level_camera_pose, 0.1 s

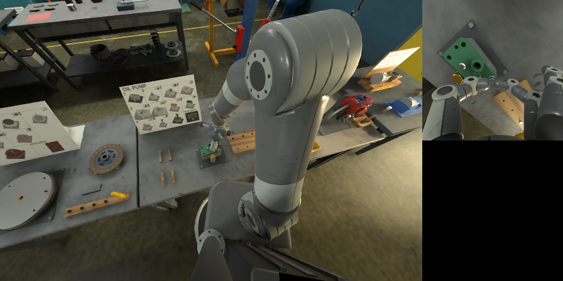R 35 710 394, 0 100 0, 40 0 92, 5, tips 0 -16 158, 30 107 170, 0 12 161, -30 107 170. Base. Head 8 60. Camera 791, 0 87 50, 100 0 0
R509678349500600500540500592005t500500500i500500500m500500500r500500500 B500500500 E500500

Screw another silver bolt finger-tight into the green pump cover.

R508678348500600500576500564000t500506497i500492505m500490494r500492505
